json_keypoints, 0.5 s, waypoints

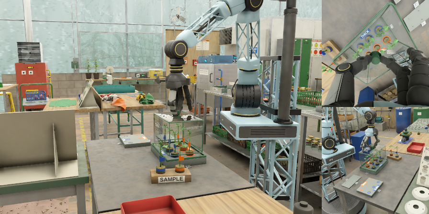R 461 254 225, -2 -5 -100, -45 -89 5, 19, tips 0 -22 176, 30 94 176, 0 21 178, -30 99 175. Base. Camera 549 1517 451, -1 -99 -16, -100 1 -1
{"arm": {"points": [463.6, 259.8, 344.6, 469.9, 271.6, 223.8, 452.4, 236.5, 225.8], "thumb": [0.0, -21.7, 175.6], "index": [30.3, 94.3, 176.3], "middle": [0.0, 20.9, 177.8], "ring": [-30.3, 99.1, 175.1]}, "base": [0.0, 0.0, 0.000]}

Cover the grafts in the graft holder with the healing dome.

{"arm": {"points": [463.9, 259.3, 343.1, 467.1, 264.7, 222.7, 456.1, 242.7, 223.9], "thumb": [0.0, -10.7, 171.6], "index": [30.3, 95.1, 175.9], "middle": [0.0, 3.9, 171.6], "ring": [-30.3, 99.0, 175.1]}, "base": [0.1, 0.0, 0.000]}
